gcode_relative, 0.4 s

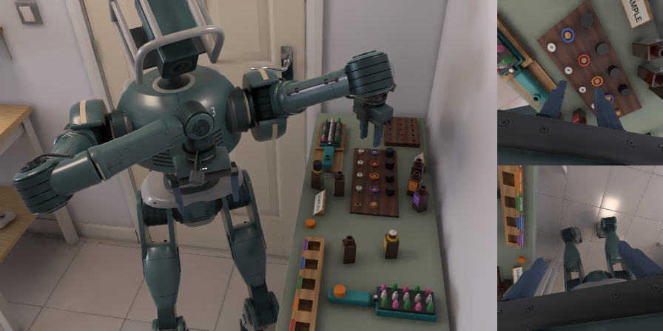R 287 20 242, 0 0 -100, 0 -100 0, 110. L 32 524 122, 0 1 -100, 95 31 0, 42. Base. Camera 1097 -26 952, -78 14 -61, 23 97 -7

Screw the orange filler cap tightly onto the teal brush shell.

M100 (base) 8.4 -25.2 -1.6
